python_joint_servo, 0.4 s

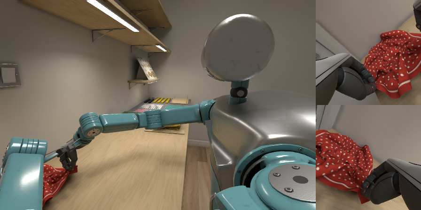R joints 89 11 -72 71 35 -83 68, 694 -63 835, 4 2 -100, 98 -22 3, 0, tips 16 44 122, 21 57 124, 4 56 123. L joints 85 22 -62 75 43 -71 45, 712 114 843, 4 -9 -100, -100 6 -4, 2, tips 16 -41 122, 21 -56 125, 4 -59 124. Torso joints 169. Base. Camera 245 406 1220, 20 -96 -22, -98 -21 1
right.servo_j([1.560, 0.198, -1.249, 1.248, 0.609, -1.447, 1.194])
right.gripper.move(0.000)
right.move_thumb(0.016, 0.044, 0.122)
right.move_index(0.021, 0.057, 0.124)
right.move_middle(0.004, 0.056, 0.123)
left.servo_j([1.487, 0.381, -1.088, 1.301, 0.749, -1.236, 0.781])
left.gripper.move(0.002)
left.move_thumb(0.016, -0.041, 0.122)
left.move_index(0.021, -0.056, 0.125)
left.move_middle(0.004, -0.059, 0.124)
torso.move(0.169)
base.move(0.000, 0.000, 0.000)

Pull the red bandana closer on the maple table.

right.servo_j([1.598, 0.276, -1.214, 1.338, 0.647, -1.469, 1.113])
right.move_thumb(0.017, 0.051, 0.119)
right.move_index(0.020, 0.051, 0.122)
right.move_middle(0.004, 0.056, 0.124)
left.servo_j([1.524, 0.407, -1.090, 1.405, 0.724, -1.346, 0.824])
left.gripper.move(0.000)
left.move_index(0.021, -0.056, 0.124)
